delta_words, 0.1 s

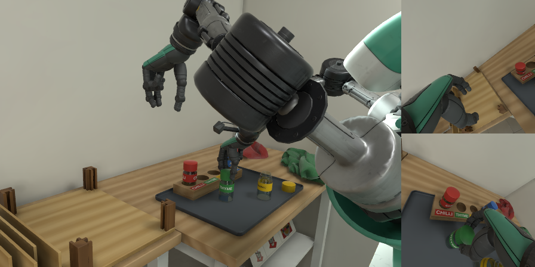R 105 354 946, -1 100 0, -37 0 93, 36, tips 14 19 124, 23 71 125, 5 70 124, -10 42 56, -22 42 51. L -72 110 726, -1 100 -1, 78 0 -62, 52, tips 15 -13 125, 24 -80 125, 6 -80 125, -10 -41 66, -21 -39 59. Base. Camera 449, 1 24 97, 100 -5 0

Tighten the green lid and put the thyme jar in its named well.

R right 4 down 17 away 3 cw 27 tipright 1 close 14t505544483i498477493m500481492r500500500l500500500 L left 2 down 1 away 3 tipaway 0 open 1t500500500i500500500m500499500r500500500l501500500 B500500500
